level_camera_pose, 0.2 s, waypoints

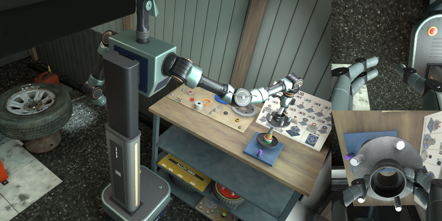R 712 955 1212, 0 100 0, 59 0 81, 51, tips 0 -33 145, 12 35 147, -12 34 147. L -317 1434 1535, -11 99 6, 73 12 -67, 30, tips 0 24 145, 12 -23 147, -12 -23 147. Base. Camera 2028, 4 62 79, 100 -6 0
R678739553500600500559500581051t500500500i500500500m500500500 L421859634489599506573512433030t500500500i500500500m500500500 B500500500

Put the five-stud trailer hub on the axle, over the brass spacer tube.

R670737546500600500559500581036t500539483i500466489m500468490 L421859634489599506573513433030
